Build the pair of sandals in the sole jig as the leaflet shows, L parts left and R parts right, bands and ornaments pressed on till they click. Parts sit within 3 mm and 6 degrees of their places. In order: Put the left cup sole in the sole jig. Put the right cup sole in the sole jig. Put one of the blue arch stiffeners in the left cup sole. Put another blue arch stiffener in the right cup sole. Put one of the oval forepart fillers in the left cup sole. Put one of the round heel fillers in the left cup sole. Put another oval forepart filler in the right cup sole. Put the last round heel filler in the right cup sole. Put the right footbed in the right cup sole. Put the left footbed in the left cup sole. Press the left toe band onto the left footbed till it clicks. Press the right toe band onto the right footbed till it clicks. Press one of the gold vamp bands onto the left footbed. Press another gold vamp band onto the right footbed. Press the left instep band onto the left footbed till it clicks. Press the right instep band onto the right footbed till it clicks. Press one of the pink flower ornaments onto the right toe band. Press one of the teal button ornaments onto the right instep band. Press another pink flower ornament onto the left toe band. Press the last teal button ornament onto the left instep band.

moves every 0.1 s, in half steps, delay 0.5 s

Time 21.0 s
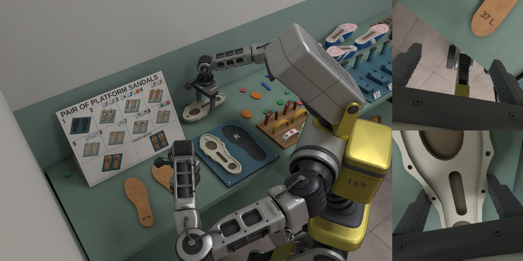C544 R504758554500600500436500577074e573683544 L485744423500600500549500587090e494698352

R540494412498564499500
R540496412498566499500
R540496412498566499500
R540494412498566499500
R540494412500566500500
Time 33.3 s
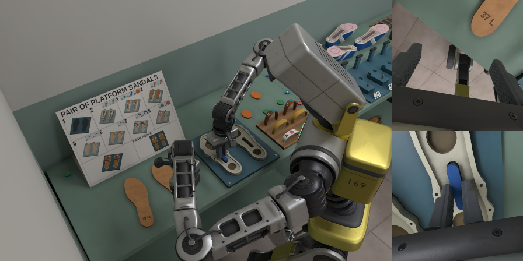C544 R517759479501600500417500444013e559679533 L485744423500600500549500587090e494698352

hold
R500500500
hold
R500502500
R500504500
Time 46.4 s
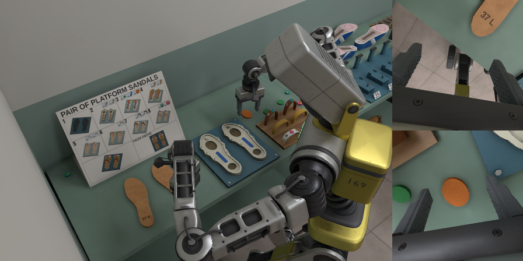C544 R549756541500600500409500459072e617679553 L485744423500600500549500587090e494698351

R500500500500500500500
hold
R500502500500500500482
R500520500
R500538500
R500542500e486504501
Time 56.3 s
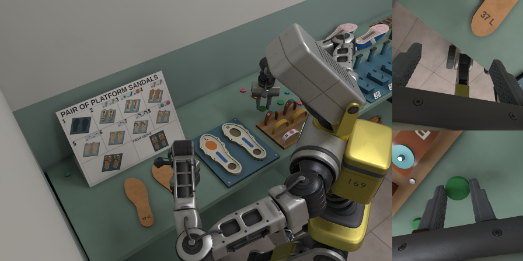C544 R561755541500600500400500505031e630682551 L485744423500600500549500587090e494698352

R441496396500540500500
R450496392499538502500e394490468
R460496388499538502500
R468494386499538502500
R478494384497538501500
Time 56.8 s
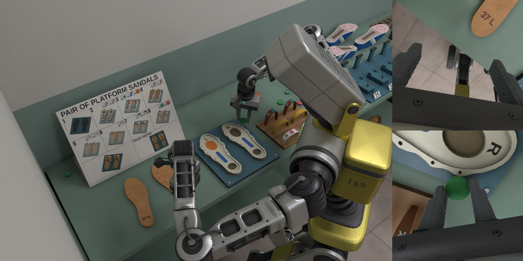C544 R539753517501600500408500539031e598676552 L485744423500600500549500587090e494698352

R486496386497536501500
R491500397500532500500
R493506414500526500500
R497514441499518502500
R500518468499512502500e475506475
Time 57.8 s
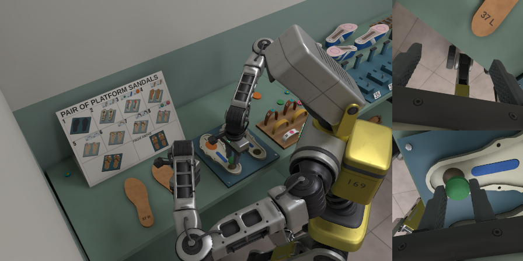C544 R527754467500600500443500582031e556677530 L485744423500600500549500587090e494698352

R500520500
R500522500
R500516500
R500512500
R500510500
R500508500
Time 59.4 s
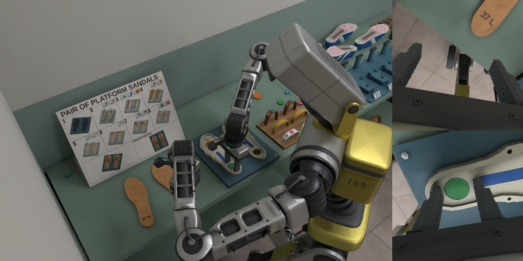C544 R526760467499600500443500582039e555680529 L485744423500600500549500587090e494698352

R500444500
R500454500
R500472500
R500488500
hold
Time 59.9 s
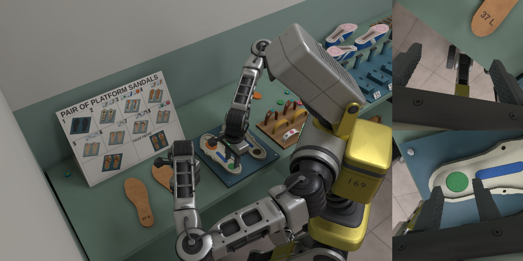C544 R527752467499600500443500582039e556676530 L485744423500600500549500587090e494698352

hold
hold
hold
hold
R499502497
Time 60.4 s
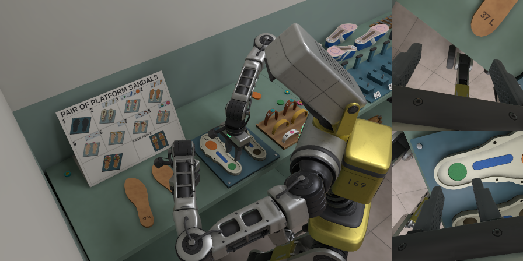C544 R526745467499600500443500582039e557672530 L485744423500600500549500587090e494698352

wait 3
B499500496
B495500483
B490500465
R503500504 B485501449
L501500503 B482501440
L501500503 B481501436
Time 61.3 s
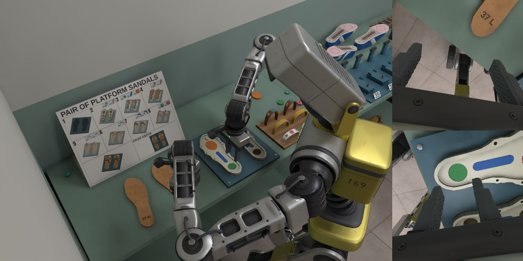C544 R526745467499600500443500582039e557672530 L485744423500600500549500587090e494698352

B483501439
B485501448
B489500462
L499500497 B494500480
R498500499
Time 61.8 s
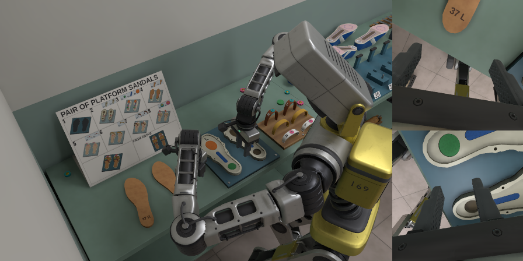C544 R540745474499600500458500591039e585672532 L492744438500600500562500578090e489698369

R497500498 L497502498
hold
hold
R501500503500502500515 L500500500500498500469
R503502520500506500500 L493502496500490500500
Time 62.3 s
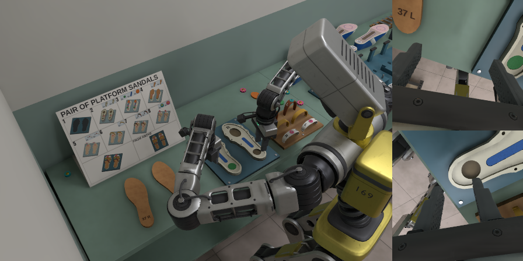C544 R554745479499600500471500596039e602672530 L501743450500600500573500568090e487698379

R503504543500514500500 L483504493500478500500
R507508570500524500500 L474506490500462500500
R509510594500532500500 L465506485500450500500
R511512612500536500500 L460508482500442500500
R513514620500540500500 L458508481500438500500
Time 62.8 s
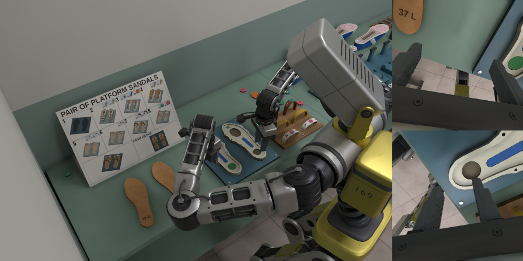C544 R553745479499600500472500596054e602672531 L500744449500600500572500570067e487698378

R514514622500542500500 L456510480500436500500
R514512622501542498500 L456510480500436500500
R511512623501540498500e542504507 L455510482499436502500
R511512623500540500500e528502504 L455508482499436502500
R511512623502540501500 L458508481500436500500
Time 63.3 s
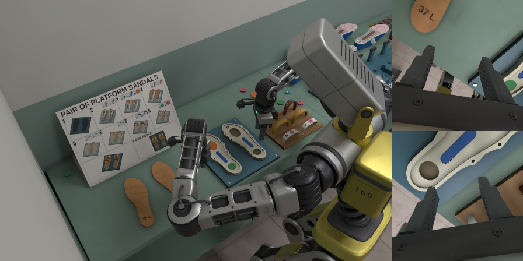C544 R556748503499600500498500600054e619675537 L492745446500600500537500593059e488698373

R512512621502542501500 L458510481500436500500
R512514621500542500500 L456510480500438500500
R510512620500540500500 L454508479500438500500e502494488
R510512613503538499500 L456510480500436500500e501496494
R510510600503534499500 L457510483500436500500e501496494
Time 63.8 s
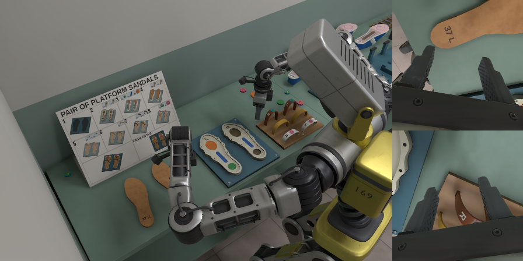C544 R559751536500600499536501593054e629677539 L480748440500600500477500597059e489698369

R506508575500524500500 L455510482499436502500
R503504552500516500500 L456508480499436502500
R501504526502510501500 L456508480500436500500
L456510480500436500500
L458510481500438500500
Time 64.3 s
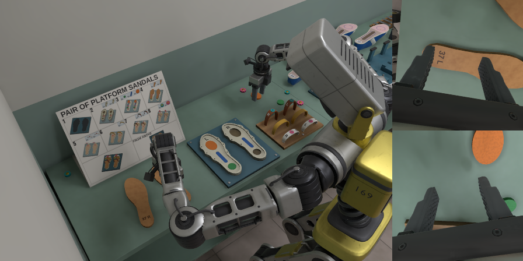C544 R563755568500600500568500573054e626682539 L468751435500600500427500568059e489698366

L457508483500438500500
L459508484500440500500
L465508485499446502500
L473506487499460502500
L480504491502474501500
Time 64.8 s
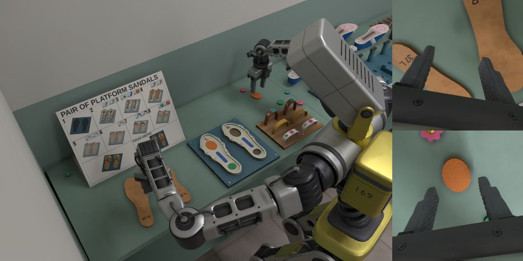C544 R564756577499600500576501565054e623684538 L456753430500600500401500514059e490699366

L491502495502486501500
hold
L500500500
hold
R500502500
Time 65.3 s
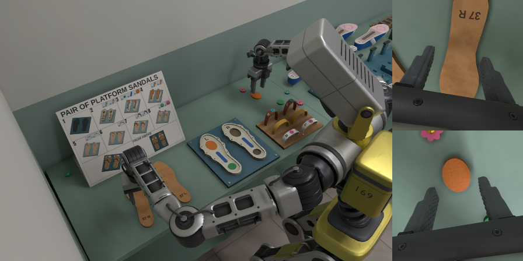C544 R564756577499600500576500565054e623683538 L447755426500600500405500467059e489700368

R500518500
R500536500500498500500
R498542499
R498536499
R500520500
R500506500
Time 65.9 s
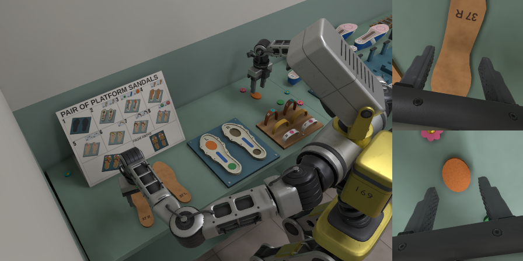C544 R564756577499600500576500565054e622684538 L446755426500600500407500464059e489700368

hold
hold
R500500500501500498483
hold
hold
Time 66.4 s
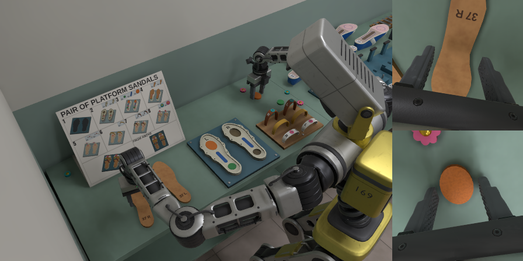C544 R564764577499600500575500566054e621688538 L446755426500600500407500464059e489700368

hold
R500490500
R500474500499500502500
R493466484
R479472452500502500500
R465482423500504500500
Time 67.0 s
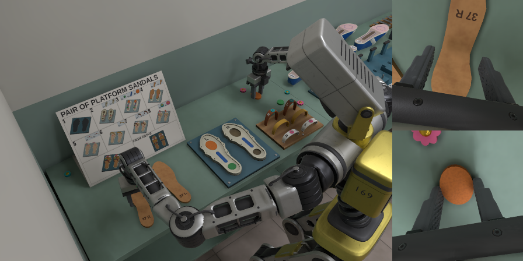C544 R564764577500600501575499566041e620688538 L446755426500600500407500464059e489700368

R459486406500506500500
R455486397498506499500
R452486393498506499500
R451488395500506500500e464482491
R451488395500506500500
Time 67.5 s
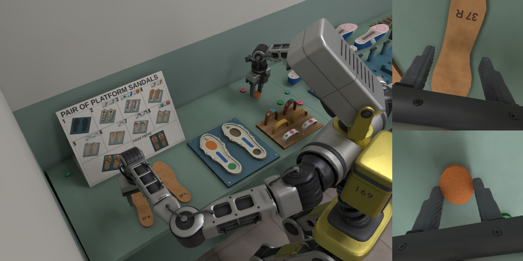C544 R559758568499600501576500565040e623683538 L446755426500600500407500464059e489700368

R454488394497506501500 L500500500
R451486395497506501500
R455490401500504500500
R460496409500504500500
R469504428500504500500
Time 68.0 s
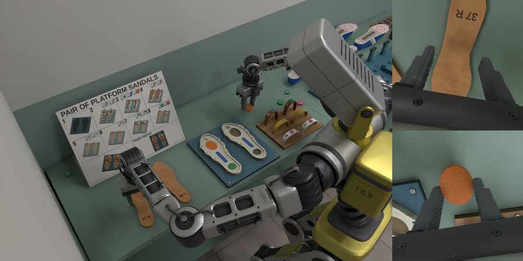C544 R547754540500600501580500561040e616679537 L446755426500600500407500464059e489700368

R478512453
R489514475
R496508491
hold
hold
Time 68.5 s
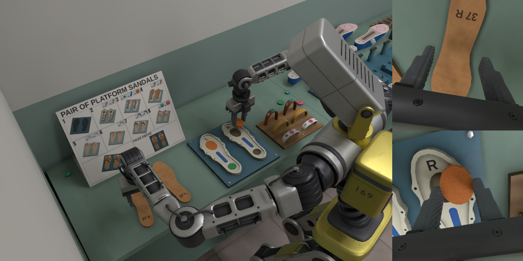C544 R535752515500600501582500557040e603678531 L446755426500600500407500464059e489700368

R500510500
R500520500
R500522500
R499518502
R499514502
R500512500
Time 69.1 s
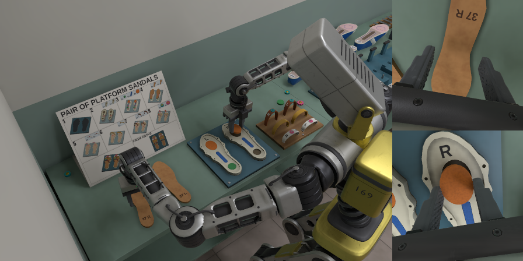C544 R534754511500600500582500557040e600679530 L446755426500600500407500464059e489700368

hold
hold
R500500500
hold
R500500500500500500510
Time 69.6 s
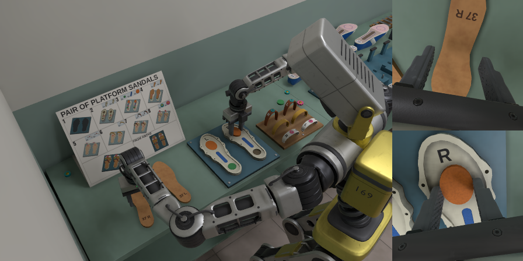C544 R534759512500600500582500557041e600682530 L446755426500600500407500464059e489700368

R500500500500500500506
R500498500
R500482500
R503468506500498500500
R520470534500482500500e531476515
R539482565500464500500
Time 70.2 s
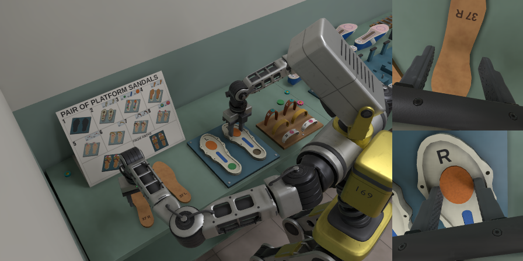C544 R534760512500600500582500557050e600682530 L446755426500600500407500464059e489700368

R555492590500452500500
R565496601500444500500
R572496600500440500500
R580496595500438500500
R587498590501438498500
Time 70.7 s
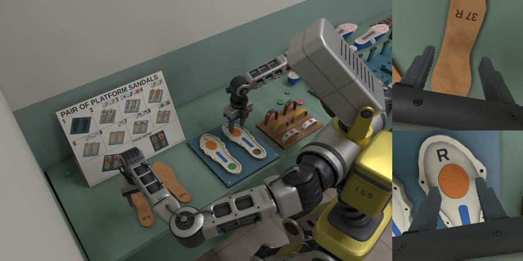C544 R536755516499600500577500564046e606678533 L446755426500600500407500464059e489700368

R593498584501438498500
R598496575500438500500
R601496570500440500500e588496499
R597500559501444498500
R587504549501450498500
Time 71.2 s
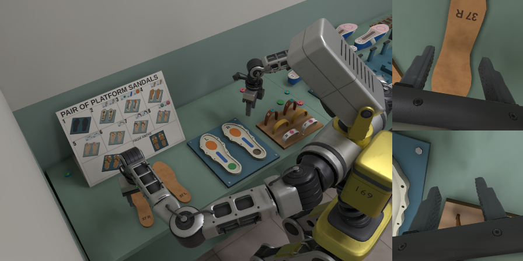C544 R556753542499600500534500594046e628679539 L446755426500600500407500464059e489700368

R564512533500464500500
R538520522500478500500
R517516510
hold
hold
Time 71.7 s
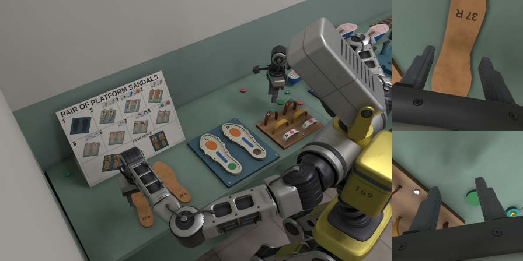C544 R582753561500600500481500598046e650679539 L446755426500600500407500464059e489699368

hold
hold
hold
R498498499
hold
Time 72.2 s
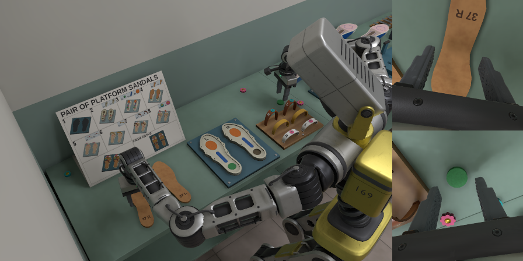C544 R590756565500600500467500594046e654681538 L446755426500600500407500464059e489699368

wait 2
R500520500500498500497
R500538500
R500544500
R500536500
R500520500
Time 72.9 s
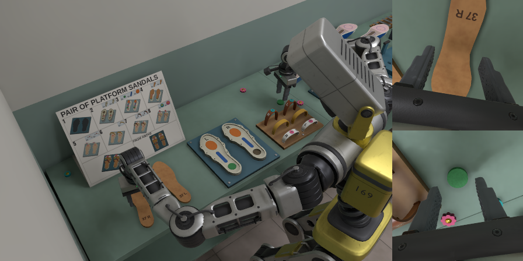C544 R589756564500600500467500594046e653681538 L446755426500600500407500464059e489699368

hold
hold
R500498500500500500484
hold
R500500500
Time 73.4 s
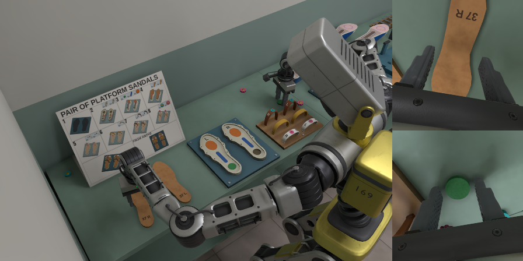C544 R589765564500600500466500594043e651684538 L446755426500600500407500464059e489699368

hold
R500498500
R500484500
R493468496
R466470483500498500500
R437480469500494500500e453486506
R414486454500492500500
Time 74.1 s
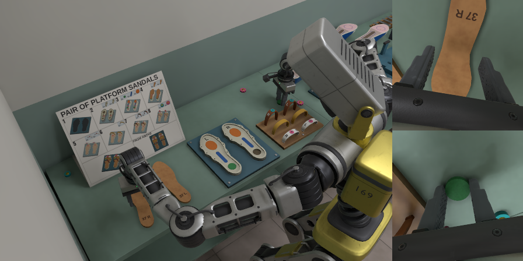C544 R589764564500600500466500594031e652684538 L446755426500600500407500464059e489699368

R403490443500492500500
R402492434500492500500
R409492426500492500500
R419490416500490500500
R429488405499490502500
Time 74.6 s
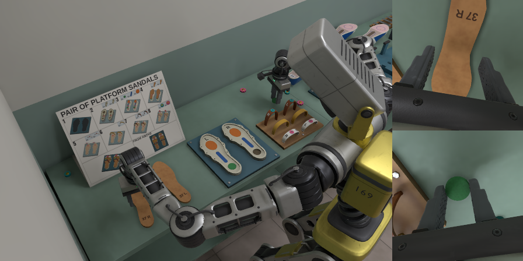C544 R577758558500600500463500593031e643681539 L446755426500600500407500464059e489700368

R443490397499490502500e442490488
R459490390500490500500e448486487
R475490385500490500500e455484486
R488490383500490500500e458490485
R501490384498492499500e464492487
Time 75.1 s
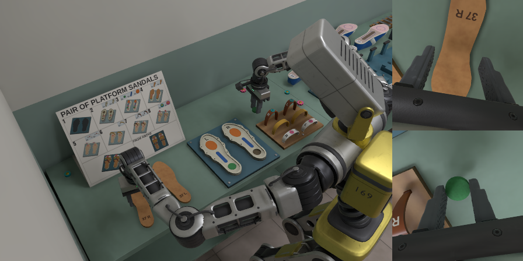C544 R554756537500600500455500589031e623680538 L446755426500600500407500464059e489700368

R512490385498492499500
R518494393499492502500
R520500408499494502500
R516510435498496499500
R511518460
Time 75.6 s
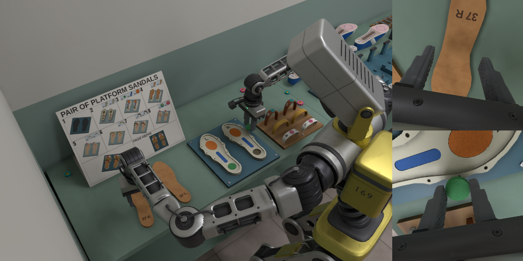C544 R548753506500600500448500585031e611677535 L446755426500600500407500464059e489700368

R505514482500498500500
hold
hold
hold
hold
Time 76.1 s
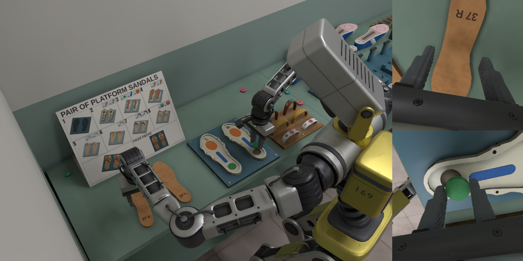C544 R552754485500600500444500583031e603677531 L446755426500600500407500464059e489700368

R500512500
R500522500
R500520500
R499514502
R500512500
R500512500
hold
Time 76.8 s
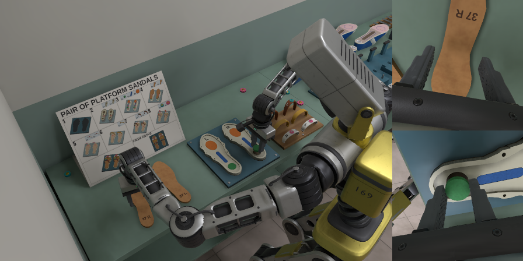C544 R552756484500600500443500582031e602679531 L446755426500600500407500464059e489700368

hold
hold
R500500500500500500510
R500500500500500500508
hold
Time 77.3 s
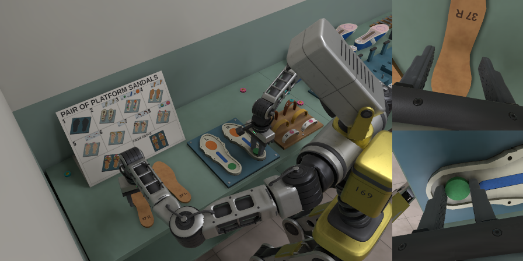C544 R552760485500600500443500582031e602681531 L446755426500600500407500464059e489700368

hold
R500494500 L500510500
R500482500 L502530501
R500472500 L503542499
R500470500 L503542499
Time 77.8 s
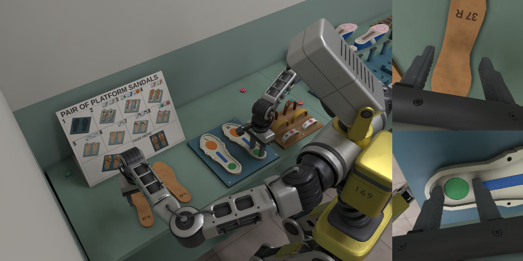C544 R552760485500600500443500582039e602681531 L446755426500600500407500464059e489700368

R500478500 L500528500
L499512502
R500498500
L500500500
hold
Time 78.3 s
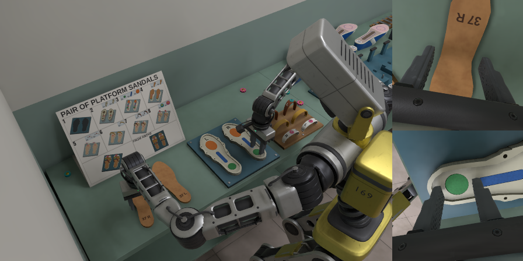C544 R552755484500600500443500582039e603678531 L446763426500600500407500464059e490702368

R500500500500500500540 L501500498498500499480
R500500500500500500540
R500500500500500500540
R500500500500500500524
hold
hold
